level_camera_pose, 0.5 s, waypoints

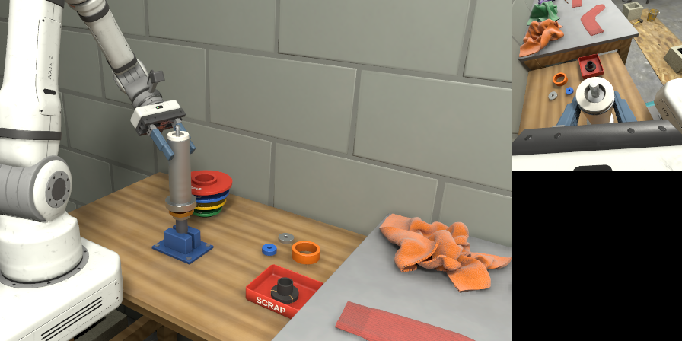R -161 389 1044, 56 62 -55, -70 0 -72, 49. Camera 643, 1 38 92, 100 -2 0
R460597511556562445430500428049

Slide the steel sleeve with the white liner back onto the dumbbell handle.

R459599511556562445430500428080
